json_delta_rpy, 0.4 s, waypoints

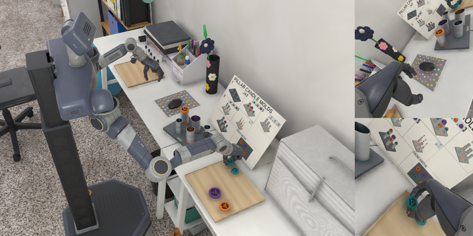R 626 -306 35, 0 0 -100, 93 36 0, 32, tips 15 22 124, 24 70 125, 6 70 125, -10 40 63, -21 39 57. L 442 329 162, 0 0 -100, -91 42 0, 55, tips 15 -12 125, 24 -82 125, 6 -81 125, -10 -40 66, -22 -39 59. Base. Camera -19 -1336 1323, 26 72 -65, 94 -35 -1

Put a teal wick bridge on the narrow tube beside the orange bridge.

{"right": {"position": {"x": -25.5, "y": 52.2, "z": 40.4}, "rotation": {"roll": -2.4, "pitch": -1.0, "yaw": 2.4}, "grip": 0.18, "thumb": {"thumb_x": 1.0, "thumb_y": 12.9, "thumb_z": -2.9}, "index": {"index_x": -0.9, "index_y": -8.2, "index_z": -1.8}, "middle": {"middle_x": 0.0, "middle_y": -6.1, "middle_z": -1.6}, "ring": {"ring_x": 0.1, "ring_y": -0.1, "ring_z": -5.0}, "little": {"little_x": 0.3, "little_y": 0.1, "little_z": -3.9}}, "left": {"position": {"x": -0.1, "y": -0.1, "z": 0.2}, "thumb": {"thumb_x": 0.1, "thumb_y": -0.1, "thumb_z": 0.0}, "index": {"index_x": -0.1, "index_y": -0.7, "index_z": 0.0}, "middle": {"middle_x": 0.0, "middle_y": -0.1, "middle_z": 0.0}, "ring": {"ring_x": 0.0, "ring_y": 0.1, "ring_z": 0.0}, "little": {"little_x": 0.7, "little_y": -0.6, "little_z": 0.1}}, "base": {"forward": -0.1, "left": 0.0, "turn_left": 0.0}}
